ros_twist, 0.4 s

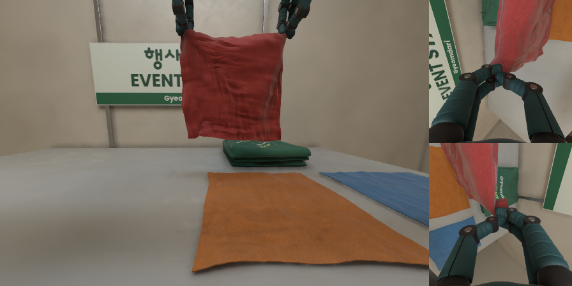R 548 -168 1162, 64 0 -77, 77 0 64, 0, tips 0 1 141, 12 -1 143, -12 2 144. L 544 67 1165, 65 0 -76, -76 0 -65, 0, tips 0 -1 141, 12 -3 146, -12 3 142. Base. Head 0 9. Camera 187 0 959, 99 0 -15, 0 -100 0

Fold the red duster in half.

right_twist: {linear: {x: 0.000, y: 0.000, z: 0.000}, angular: {x: 0.00, y: 0.00, z: 0.00}}
right_gripper: {position: 0.000}
right_thumb: {thumb_x: 0.000, thumb_y: 0.000, thumb_z: 0.000}
right_index: {index_x: 0.000, index_y: 0.000, index_z: 0.000}
right_middle: {middle_x: 0.000, middle_y: 0.000, middle_z: 0.000}
left_twist: {linear: {x: 0.000, y: 0.000, z: 0.000}, angular: {x: 0.00, y: 0.00, z: 0.00}}
left_gripper: {position: 0.000}
left_thumb: {thumb_x: 0.000, thumb_y: 0.000, thumb_z: 0.000}
left_index: {index_x: 0.000, index_y: 0.000, index_z: 0.000}
left_middle: {middle_x: 0.000, middle_y: 0.000, middle_z: 0.000}
cmd_vel: {linear: {x: -0.061, y: 0.169}, angular: {z: 0.000}}
head: {pan: 0.00, tilt: 0.00}
